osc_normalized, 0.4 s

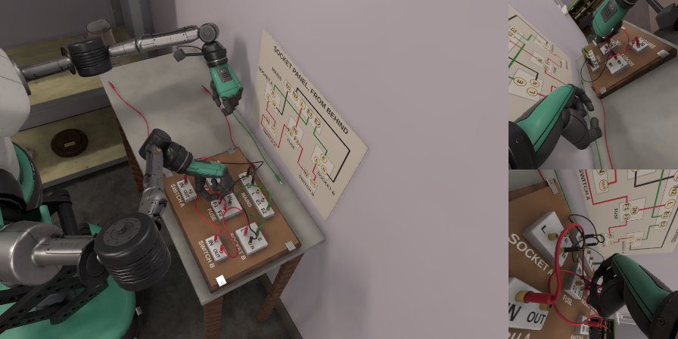R 539 -230 82, 5 -65 -76, 99 -9 15, 0, tips 16 37 106, 19 54 108, 7 45 63, -10 43 56, -22 42 51. L 669 37 108, 0 1 -100, -8 100 1, 6, tips 18 -32 106, 18 -62 108, 6 -44 75, -10 -40 66, -22 -39 60. Base. Camera 312 -644 900, 35 46 -82, 87 -48 10

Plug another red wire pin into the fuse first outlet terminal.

[0.000, 0.000, 0.000, 0.000, 0.000, 0.000, 1.00, 0.000, 0.000, 0.000, 0.000, 0.000, 0.000, 0.000, 0.000, 0.000, 0.000, 0.000, 0.000, 0.000, 0.000, 0.000, 0.000, 0.000, 0.000, 0.000, 0.000, 0.000, 0.89, 0.000, 0.000, 0.000, 0.000, 0.000, 0.000, 0.000, 0.000, 0.000, 0.000, 0.000, 0.000, 0.000, 0.000, 0.000, 0.000, 0.000, 0.000]
